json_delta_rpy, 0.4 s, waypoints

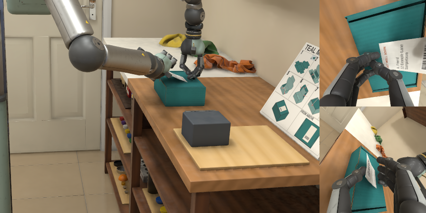R 512 -34 1014, 42 88 -23, 56 -6 82, 25, tips 0 -24 144, 23 18 147, 0 19 146, -23 18 146. L 632 -12 972, 1 -1 -100, -93 36 -1, 0, tips 0 1 142, 23 7 141, 0 -10 146, -23 6 141. Base. Camera -7 -1859 1489, 26 91 -32, 97 -25 5

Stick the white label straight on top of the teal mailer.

{"right": {"position": {"x": -21.5, "y": -86.2, "z": 19.6}, "rotation": {"roll": 0.1, "pitch": 0.2, "yaw": 0.1}, "grip": 0.25, "thumb": {"thumb_x": 0.0, "thumb_y": -2.8, "thumb_z": 0.2}, "index": {"index_x": 0.0, "index_y": 4.3, "index_z": 0.0}, "middle": {"middle_x": 0.0, "middle_y": 3.6, "middle_z": 0.0}, "ring": {"ring_x": 0.0, "ring_y": 4.2, "ring_z": 0.0}}, "left": {"position": {"x": -2.6, "y": 0.3, "z": -10.7}, "rotation": {"roll": 0.1, "pitch": 0.8, "yaw": -0.1}, "thumb": {"thumb_x": 0.0, "thumb_y": -18.3, "thumb_z": -12.6}, "index": {"index_x": 0.0, "index_y": 0.1, "index_z": 0.0}, "middle": {"middle_x": 0.0, "middle_y": 18.0, "middle_z": -5.8}, "ring": {"ring_x": 0.0, "ring_y": 0.1, "ring_z": 0.0}}, "base": {"forward": 0.0, "left": 0.1, "turn_left": 0.0}}
